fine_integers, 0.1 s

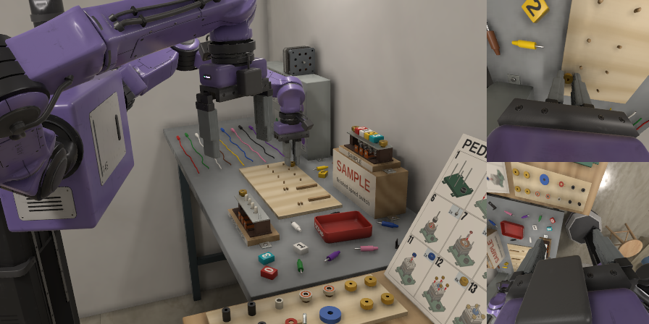R 410 -246 313, 1 0 -100, -76 -65 0, 94. L 539 416 29, 0 0 -100, -96 -30 0, 18. Base. Camera 441 -968 545, -3 94 -35, 100 1 -6
40996,-24625,31318,-28506,13194,-101,9400,53853,41560,2874,-25277,18645,-39,1829,0,0,0

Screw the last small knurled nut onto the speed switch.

40999,-24635,31315,-28507,13193,-100,9400,53860,41562,3258,-25267,18655,-47,975,-10,-1,1
